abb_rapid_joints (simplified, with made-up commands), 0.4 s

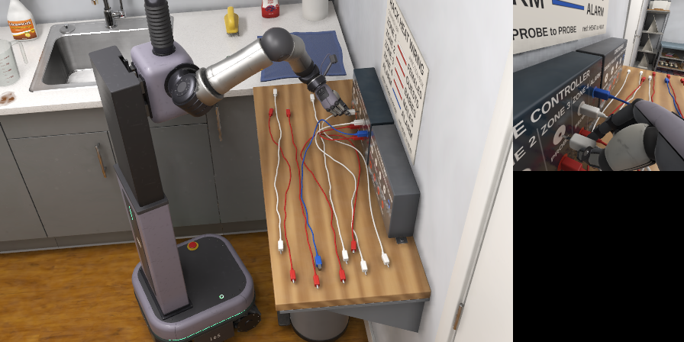R joints 128 22 27 106 79 81 20, 535 -252 109, 63 -27 -73, -40 -92 0, 3, tips 14 28 105, 14 49 106, 6 38 54, -8 36 47. Torso joints 845. Base. Camera -377 -1566 1328, 30 67 -68, 89 -45 -5
MoveAbsJ [128.1,22.1,27.2,105.7,78.6,81.3,19.9], v10, fine, tool0;
g_MoveTo 3.2;
Set_thumb [13.5,27.8,105.3];
Set_index [13.9,49.4,106.1];
Set_middle [5.7,37.8,53.6];
Set_ring [-8.5,36.5,47.4];
Set_torso [845.0];
Set_base [0.0,0.0,0.0];

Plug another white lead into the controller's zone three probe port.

MoveAbsJ [127.7,22.1,27.2,103.7,78.9,80.8,18.0], v20, fine, tool0;
g_MoveTo 0.4;
Set_thumb [14.4,39.8,101.6];
Set_index [15.2,38.0,102.3];
Set_middle [5.7,37.8,53.7];
Set_ring [-8.4,36.2,46.7];
Set_base [0.1,0.0,0.0];
